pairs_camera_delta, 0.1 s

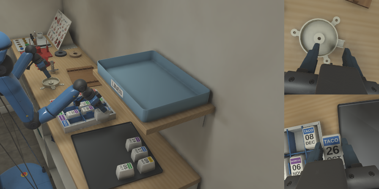R -238 79 1697, 45 57 69, 48 49 -72, 45. L -693 -148 2070, 28 69 67, 51 49 -71, 55. Base. Camera 1141, 6 -84 -54

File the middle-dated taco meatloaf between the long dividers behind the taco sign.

R: position x=-45 y=-16 z=+24 rotation rx=+0.4 ry=-0.5 rz=+0.0 grip=-2 | L: position x=+0 y=+0 z=+0
